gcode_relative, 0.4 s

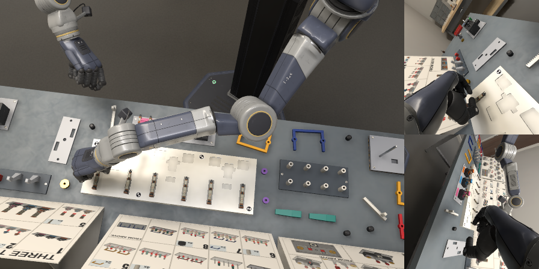R 506 -256 117, 58 9 -81, -11 99 3, 19, tips 16 23 107, 17 71 108, 6 44 74, -10 40 66, -21 39 60. L 665 -92 51, 18 11 -98, -50 87 0, 1, tips 18 -34 104, 19 -58 105, 6 -43 73, -10 -40 65, -21 -39 58. Base. Camera 705 274 1006, -30 -19 -93, -60 80 2

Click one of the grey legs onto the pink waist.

T1 G91 G1 X0.0 Y0.0 Z0.0 A0.0 B0.0 C0.0 S19.4
T2 G91 G1 X1.3 Y-0.9 Z-1.7 A-0.1 B0.6 C-0.1 S7.2
T2 M100 (thumb) -0.3 3.7 2.3
T2 M100 (index) -0.3 -4.7 1.9
T2 M100 (middle) -0.1 0.0 2.1
T2 M100 (ring) 0.0 0.0 2.0
T2 M100 (little) 0.0 0.0 1.6
